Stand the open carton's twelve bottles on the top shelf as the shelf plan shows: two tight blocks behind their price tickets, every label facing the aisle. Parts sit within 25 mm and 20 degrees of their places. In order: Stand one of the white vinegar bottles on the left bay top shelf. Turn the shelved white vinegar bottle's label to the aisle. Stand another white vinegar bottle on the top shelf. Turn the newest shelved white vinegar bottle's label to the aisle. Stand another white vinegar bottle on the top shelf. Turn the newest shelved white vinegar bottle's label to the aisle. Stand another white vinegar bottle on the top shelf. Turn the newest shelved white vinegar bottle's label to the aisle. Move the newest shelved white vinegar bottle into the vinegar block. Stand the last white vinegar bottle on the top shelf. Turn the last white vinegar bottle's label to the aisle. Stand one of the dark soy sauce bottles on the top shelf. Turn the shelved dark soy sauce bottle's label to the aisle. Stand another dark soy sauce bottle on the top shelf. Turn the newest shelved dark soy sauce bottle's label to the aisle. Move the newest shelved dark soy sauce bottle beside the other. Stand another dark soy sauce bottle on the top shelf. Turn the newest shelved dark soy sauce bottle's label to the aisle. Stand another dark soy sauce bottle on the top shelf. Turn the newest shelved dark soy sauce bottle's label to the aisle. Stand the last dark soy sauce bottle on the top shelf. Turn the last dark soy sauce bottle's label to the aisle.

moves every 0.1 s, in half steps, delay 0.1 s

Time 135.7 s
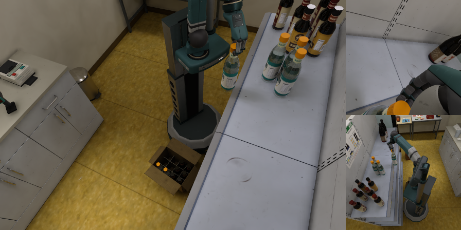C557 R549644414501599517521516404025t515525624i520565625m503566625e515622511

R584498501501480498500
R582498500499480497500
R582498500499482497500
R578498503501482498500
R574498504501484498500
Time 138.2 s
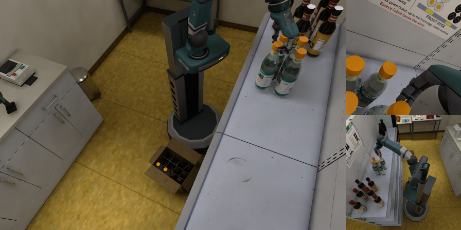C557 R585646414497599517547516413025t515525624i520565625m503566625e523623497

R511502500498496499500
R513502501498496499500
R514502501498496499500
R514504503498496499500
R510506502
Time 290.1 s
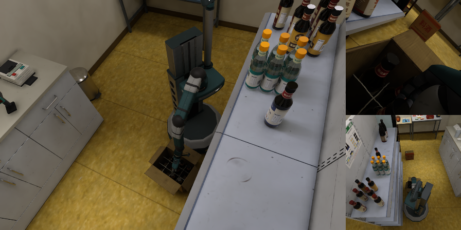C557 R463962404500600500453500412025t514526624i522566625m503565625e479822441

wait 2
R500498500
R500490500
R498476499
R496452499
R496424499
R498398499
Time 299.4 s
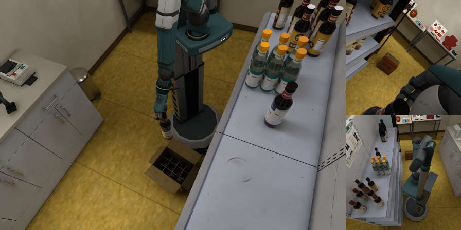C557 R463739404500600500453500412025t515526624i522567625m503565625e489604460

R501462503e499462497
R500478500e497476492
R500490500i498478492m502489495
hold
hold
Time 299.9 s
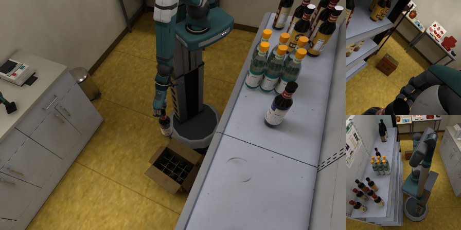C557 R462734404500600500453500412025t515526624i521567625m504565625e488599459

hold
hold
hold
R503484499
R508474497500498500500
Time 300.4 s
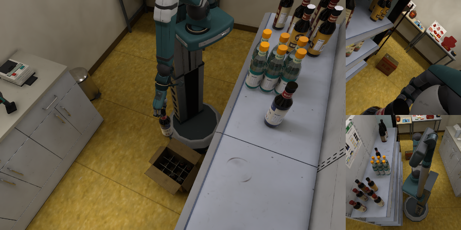C557 R463734404500600500453500412025t515526624i520567625m505565625e488598459

R515460495500496500500
R520448493500496500500
R524432488500494500500
R529420486500492500500
R537404482500490500500
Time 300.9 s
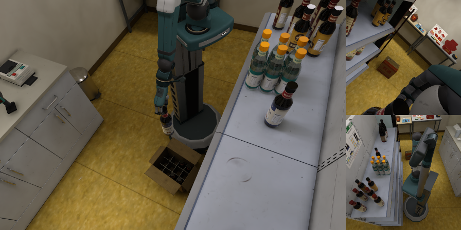C557 R467722401500600500456500410025t515526624i520567625m505565625e496590468

R542392480500490500500
R547380480501488498500
R551372479501488498500
R554368478501488498500
R556368479501488498500
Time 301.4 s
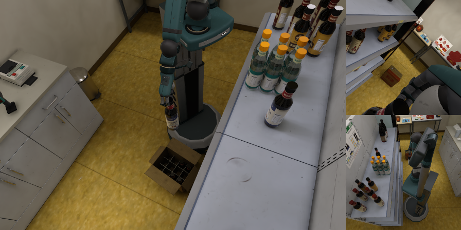C557 R477697397500600500464501407025t514526624i520567625m505565625e505581483

R557370482500486500500
R557372482500486500500
R559382481501488498500
R559394481501488498500
R560408479501486498500
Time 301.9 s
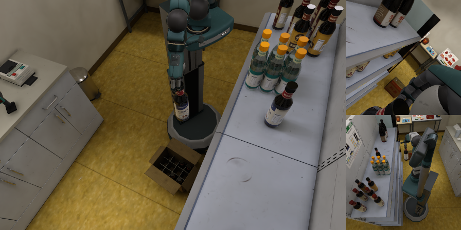C557 R491665392501600501476501403025t514526624i520567625m505565625e513577499

R561422477500486500500
R563440476500486500500
R566452475500486500500
R569468474500486500500
R569480472500484500500
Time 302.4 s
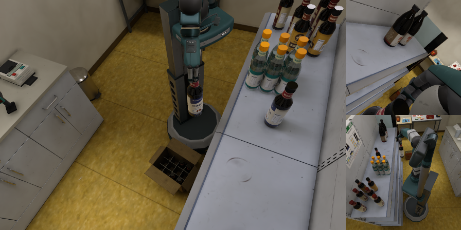C557 R508647385501600501490501401025t514526624i520567625m505565625e514577500

R569490472500486500500
R570494470498486499500
R570496470498486499500
R571496472500486500500
R571496472500486500500
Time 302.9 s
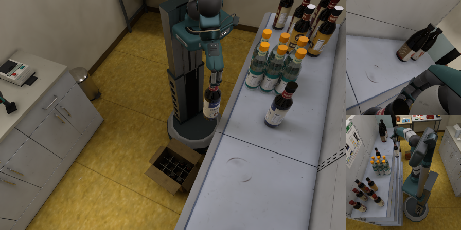C557 R525646377501600501503501400025t514526624i520567625m505565625e516579491

R569496472498488499500
R566498475498488499500t504531488i500479492m500490496
R561496477500490500500
R553496480500490500500
R547496484500492500500
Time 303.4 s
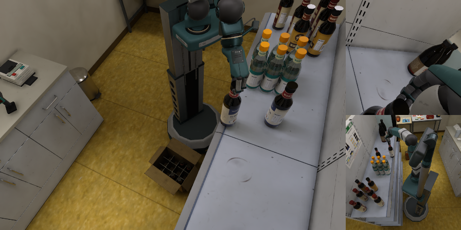C557 R542647369501600502514502401025t515526624i521567625m505565625e520581482

R539496490498494499500
R532494491498496499500
R522494494
R514492497500498500500
hold
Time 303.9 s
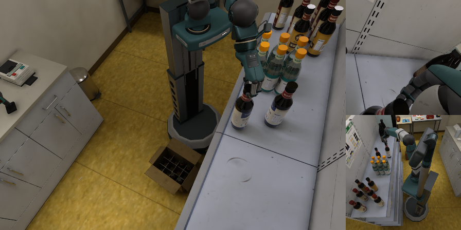C557 R550647366501600502519501402025t515526624i521567625m505565625e522583479

R502494501
hold
hold
hold
hold
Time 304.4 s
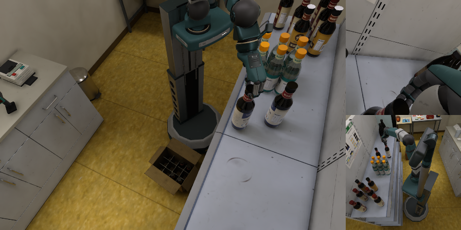C557 R550647366501600502520501402025t515526624i521567625m505565625e522583478

R499492504
R500492506
hold
hold
hold
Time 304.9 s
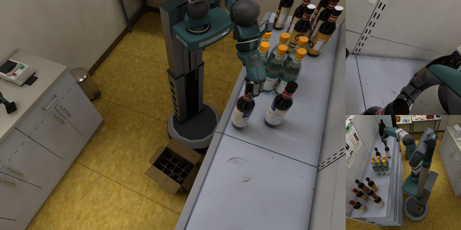C557 R550647366501600502520501402025t515526624i521567625m505565625e522583479

hold
R500494500
R502496501
R506498500
R510500497498498499500
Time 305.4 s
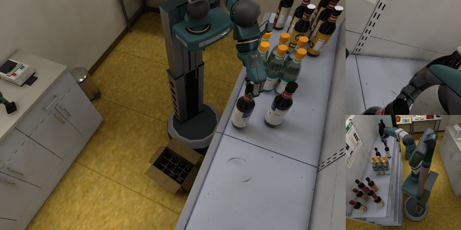C557 R551647366501600502520501402025t515526624i521567625m505565625e522583478

R512502496
R512502498
R510502497
R507504499
R504506501
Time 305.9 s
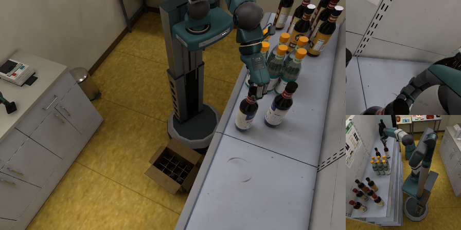C557 R554649365501600501521501402025t515526624i521567625m505565625e523584477

R503506503500500500500
R501502503
R499498502
R499498502
hold
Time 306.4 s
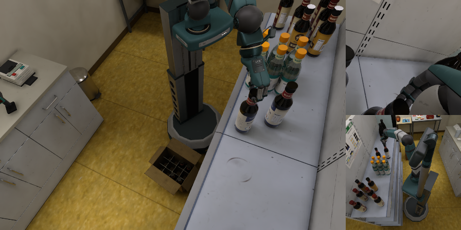C557 R554651365502600501521501402025t515526624i521567625m505565625e523584477

hold
R499494502
hold
hold
hold
R499494502
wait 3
R501500503t503522493i500485495m500493497
R501502503t501507499i500496499m500498499
Rt500499500i500501500m500501500
R502500501500500500500t500497500i499503500m500503500
R500492500t500495500i499505500m500506500
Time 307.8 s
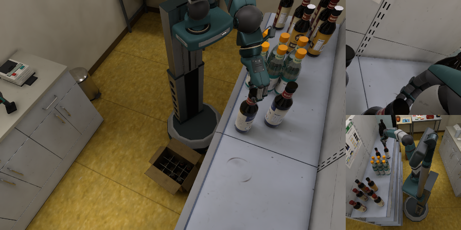C557 R554651365502600501521500402028t515524624i521568625m504566626e523584477

R500482500t500485499i500516499m500513499
R500464500504500501500t501488500i500512500m500514500
R500454500512500503500t501493500i501506500m500509500
R500460496523500507500t500499500m500503500
R501472492535498510500
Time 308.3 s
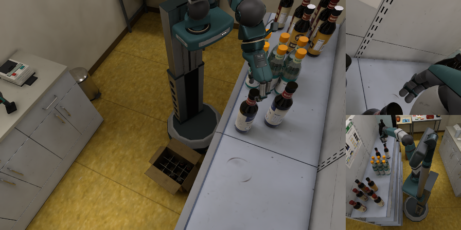C557 R554644365500600506521506402055t515511624i521582625m504582625e524585473

R500480489539498511500t500501500
R501486492539498511500
R500490496535498510500
R501494498531498508500
R501498498525498508500
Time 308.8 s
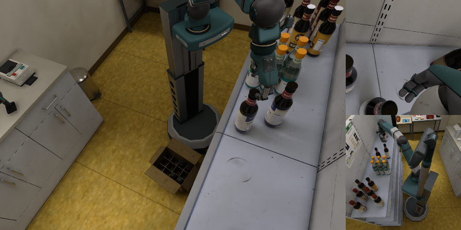C557 R554639364492592538521539410054t515512624i521581625m504582625e529600453

R501502498517498505500
hold
hold
hold
hold
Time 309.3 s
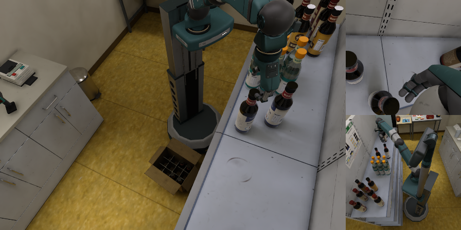C557 R554639365489588547520548415054t515512624i521581625m504582625e530607446

hold
hold
R501500498
R501500498
hold
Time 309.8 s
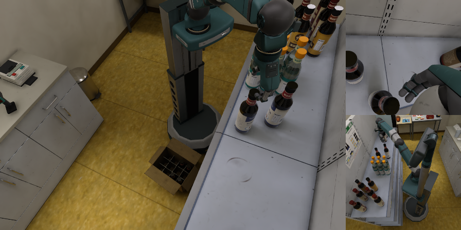C557 R554639364489588547520548415054t515512624i521581625m504582625e530607446

hold
hold
hold
R498518499506498502500
R499538497512500503500
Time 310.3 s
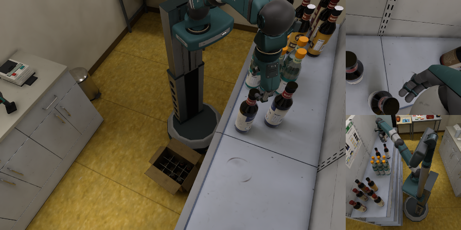C557 R554640364488587548521549416054t515512624i521581625m504582625e531608445

R500554494514500503500
R500560496516500504500
R499550497514500503500
R500534500510500502500
R500516500
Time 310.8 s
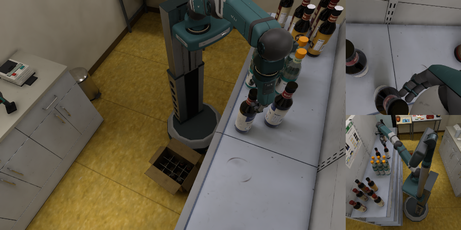C557 R553652364486580558519560422054t515512624i521581625m504582625e532617439

R499506502
hold
hold
Rt500506500i500494500m500494500
R501498498t500512500i500488500m500488500
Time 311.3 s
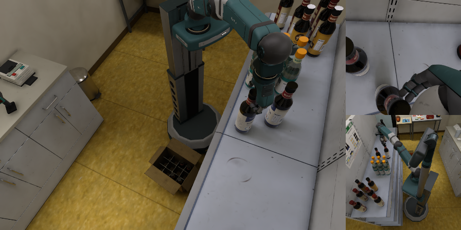C557 R553653364486580558519560422052t515513624i521580625m504580625e532617439

Rt500512500i500488500m500488500
Rt500510500i500489500m500489500
Rt500501500i500499500m500502500
Rt501506498i499497498m500503499
Rt501512497i499494497m500501498
Ri499493498
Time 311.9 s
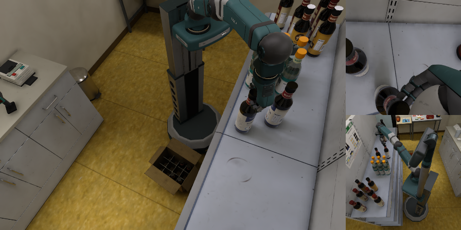C557 R554653364486580558519560422038t515519625i521573626m504572625e532618439

R500500500500502500500i500491499m500497500
R500502500500506500500t501507499i500492499
R498502499502520501500m500498500
R496500500502534501500t501509499
R494500500500552500500t502511498
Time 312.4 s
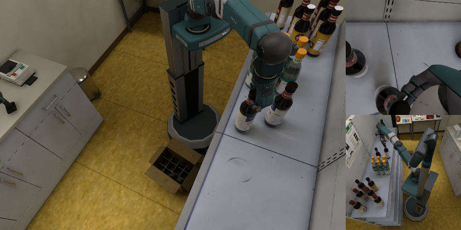C557 R554653364490580559514560421036t515520624i522572625m504570625e532617439

R494500500500566500500t503513498i499492499m500498500
R492500503500572500500
R493500501500572500500
R492502503502574501500i499491498m500498499
R494502504502574501500
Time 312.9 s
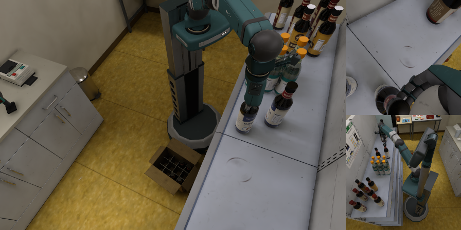C557 R553653364527580553464560428034t514521624i522572625m504570625e528608445

R494500504500574500500
R495500507500574500500
R495500507502574501500
R497500507502574501500
R497500507502574501500t504513498
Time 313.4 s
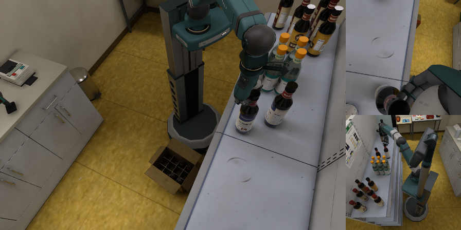C557 R553653364555580525427560467034t514521624i522571625m504569624e527600452

R499500508500574500500
R501500509500574500500
R501500507502574501500
R502500505502574501500
R504502506500574500500
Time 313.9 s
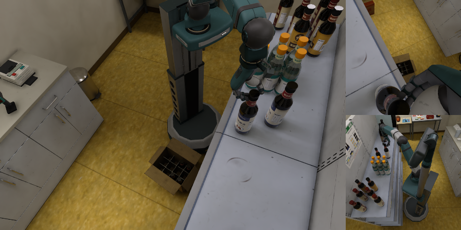C557 R553653364558580485423560520034t514521624i522572625m504569624e527595457

R503502508500574500500
R503500508500574500500
R505500504500570500500
R507500503500564500500
R506500502500550500500t505513497
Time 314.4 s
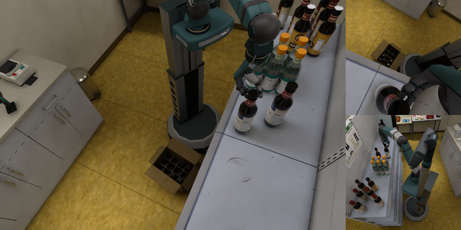C557 R553653365537580452451560563034t514521625i522572625m504569624e528594460

R504500501500534500500
R500500500500516500500
R501502498
hold
hold
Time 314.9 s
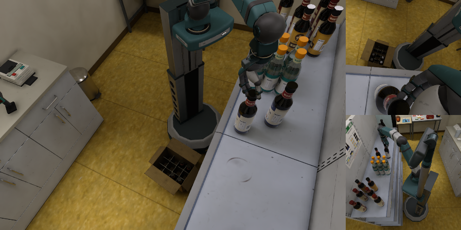C557 R553653364526580446465560572034t516521624i522572625m504569624e529594459

Rt502509498i499493499m500499500
Rt501503500i500498500m500499500
Rt500499500i500501500m500501500
Rt500497500i500503500m500504500
R501500498t500496500i500505500m500506500
R500496500t500495500i500506500m500507501
R500478500t500497500i499505500m500505501
R500460500i499502500m500503501
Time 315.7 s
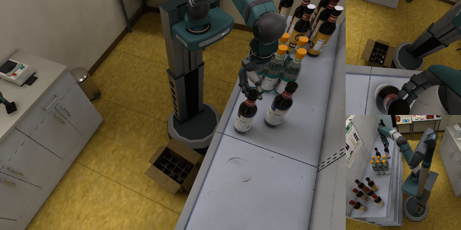C557 R553653364527580446465560572046t516515625i522578625m504576625e529594460

R500444500m500502500
R498440499500494500500i500499500
R496454499500474500500
R495474496500452500500
R495490496500434500500
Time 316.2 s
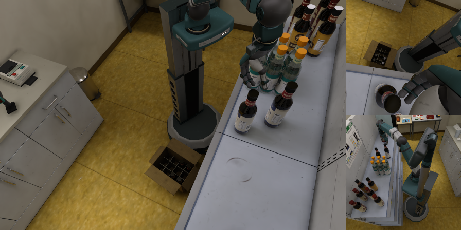C557 R553639364536580452452560564049t516515624i521579625m504578625e529595459

R496496494500424500500
R496498494500422500500
R497500492500420500500
R497500492500420500500
R499502493500418500500
